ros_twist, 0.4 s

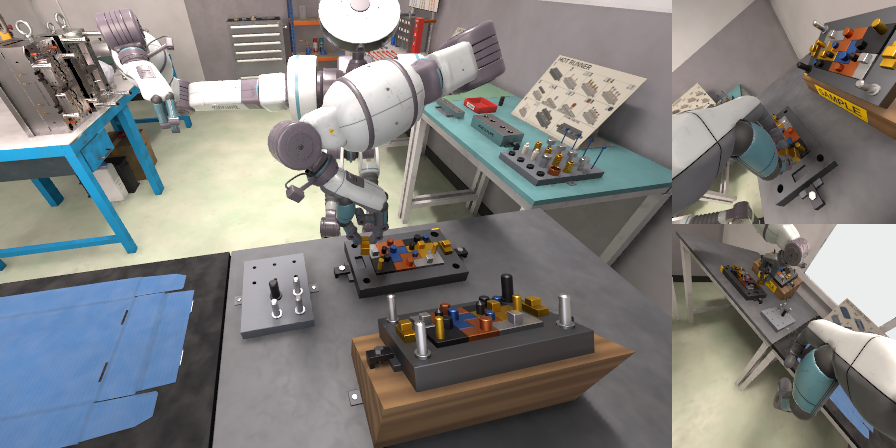R 481 -515 247, 1 0 -100, 82 57 0, 10, tips 24 37 133, 26 80 136, 9 54 93. L 786 -9 129, -2 9 -100, 4 -100 -9, 0, tips 21 -43 152, 24 -75 154, 8 -50 84. Base. Camera 1270 -65 573, -77 -1 -64, 0 100 -1

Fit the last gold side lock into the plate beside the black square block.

right_twist: {linear: {x: 0.000, y: 0.000, z: 0.000}, angular: {x: 0.00, y: 0.00, z: 0.00}}
right_gripper: {position: 0.010}
right_thumb: {thumb_x: 0.000, thumb_y: 0.000, thumb_z: 0.000}
right_index: {index_x: 0.000, index_y: 0.000, index_z: 0.000}
right_middle: {middle_x: 0.000, middle_y: 0.000, middle_z: 0.000}
left_twist: {linear: {x: -0.025, y: -0.011, z: -0.092}, angular: {x: 0.01, y: 0.02, z: 0.48}}
left_gripper: {position: 0.000}
left_thumb: {thumb_x: 0.000, thumb_y: 0.000, thumb_z: 0.000}
left_index: {index_x: 0.000, index_y: 0.000, index_z: 0.000}
left_middle: {middle_x: 0.000, middle_y: 0.000, middle_z: 0.000}
cmd_vel: {linear: {x: 0.000, y: 0.000}, angular: {z: 0.000}}
